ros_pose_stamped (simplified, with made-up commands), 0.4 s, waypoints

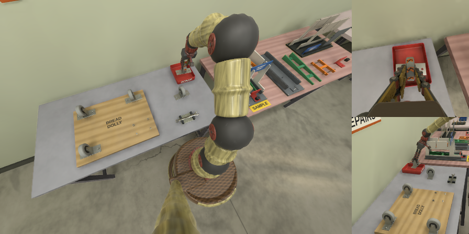R 738 -115 151, 42 -2 -91, -4 -100 0, 25. Camera 38 172 800, 40 -13 -91, -29 -96 0
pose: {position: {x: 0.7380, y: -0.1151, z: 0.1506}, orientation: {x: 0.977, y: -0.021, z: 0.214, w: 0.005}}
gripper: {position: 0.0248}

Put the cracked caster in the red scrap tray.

pose: {position: {x: 0.7487, y: -0.1148, z: 0.1445}, orientation: {x: 0.977, y: -0.021, z: 0.212, w: 0.004}}
gripper: {position: 0.0000}
